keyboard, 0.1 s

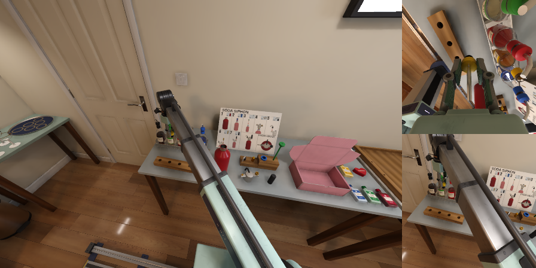R -184 530 636, -1 100 0, 52 1 86, 28. Camera 756, 0 65 76, 100 0 0

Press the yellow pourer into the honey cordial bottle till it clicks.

> d19 r11 w12 e10 x28
